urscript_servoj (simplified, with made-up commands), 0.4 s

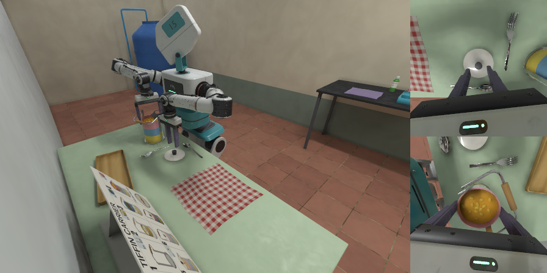R joints 114 23 -95 121 112 -83 22, 304 -47 145, -1 0 -100, 96 -28 -1, 119. L joints 105 57 -99 136 98 -86 84, 312 200 87, 0 0 -100, 10 -99 0, 50. Torso joints 272. Base. Camera 791 1009 666, -57 -64 -51, -74 67 -2
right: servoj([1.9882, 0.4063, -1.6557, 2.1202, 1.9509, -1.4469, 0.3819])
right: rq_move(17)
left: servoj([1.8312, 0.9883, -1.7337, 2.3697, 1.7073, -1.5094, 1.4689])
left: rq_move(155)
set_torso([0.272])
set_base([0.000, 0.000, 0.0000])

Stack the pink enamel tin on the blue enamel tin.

right: servoj([1.9841, 0.4055, -1.6608, 2.1225, 1.9441, -1.4421, 0.3842])
right: rq_move(0)
left: servoj([1.8114, 0.9861, -1.7943, 2.3744, 1.6450, -1.4609, 1.4813])
set_base([0.000, 0.000, 0.0002])
